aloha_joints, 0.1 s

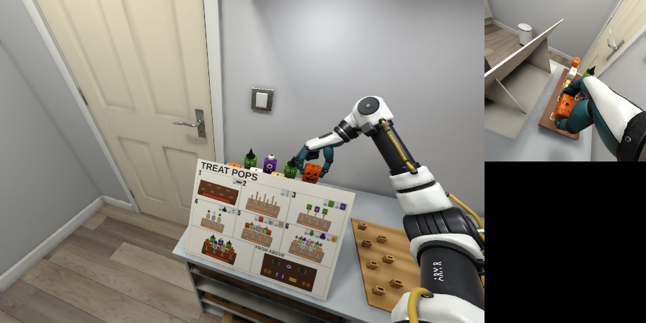R joints 38 67 92 105 -103 -26, 430 -434 204, -21 19 -96, 66 75 0, 44, tips 15 15 124, 24 74 125, 6 74 125, -10 43 56, -22 42 51. Torso joints 286. Base. Head -23 33. Camera 116 -40 579, 72 -33 -61, -40 -92 3
[0.664, 1.166, 1.598, 1.833, -1.791, -0.452, 0.45, 0.015, 0.015, 0.124, 0.024, 0.074, 0.125, 0.006, 0.074, 0.125, -0.010, 0.043, 0.056, -0.022, 0.042, 0.051, 0.286, 0.000, 0.000, 0.000, -0.409, 0.574]

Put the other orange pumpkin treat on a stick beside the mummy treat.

[0.660, 1.172, 1.598, 1.838, -1.785, -0.454, 0.30, 0.016, 0.028, 0.123, 0.023, 0.068, 0.124, 0.006, 0.069, 0.124, -0.011, 0.042, 0.056, -0.022, 0.042, 0.050, 0.286, 0.001, 0.002, 0.026, -0.409, 0.575]
